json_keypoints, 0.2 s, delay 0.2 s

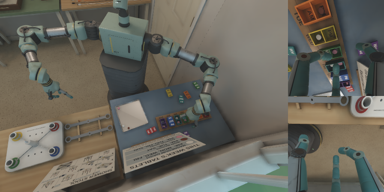R 443 -365 99, 0 0 -100, 1 -100 0, 62, tips 0 -85 146, 13 8 147, -14 8 147. L 381 560 63, 0 0 -100, 74 67 0, 54, tips 0 65 146, 18 -10 133, -18 -10 133. Base. Camera 759 252 959, -47 -4 -88, -22 97 7
{"right": {"points": [443.5, -365.3, 219.4, 442.6, -324.2, 99.5, 443.5, -406.1, 99.4], "thumb": [0.0, -85.3, 146.4], "index": [13.5, 7.9, 146.8], "middle": [-13.7, 8.1, 146.6]}, "left": {"points": [381.0, 559.9, 182.6, 408.7, 584.3, 62.6, 353.6, 534.8, 62.7], "thumb": [0.0, 64.5, 145.6], "index": [17.6, -10.0, 132.9], "middle": [-17.8, -9.9, 132.8]}, "base": [0.0, 0.0, 0.000]}

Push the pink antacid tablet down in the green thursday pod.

{"right": {"points": [443.5, -365.4, 219.4, 442.6, -324.6, 99.5, 443.4, -405.7, 99.4], "thumb": [0.0, -84.6, 146.4], "index": [13.3, 7.7, 146.7], "middle": [-13.7, 8.0, 146.6]}, "left": {"points": [374.4, 554.5, 182.0, 404.1, 580.9, 62.0, 345.0, 527.8, 62.0], "thumb": [0.0, 72.3, 146.5], "index": [17.8, -10.2, 133.0], "middle": [-17.7, -10.0, 132.9]}, "base": [0.1, 0.0, 0.000]}
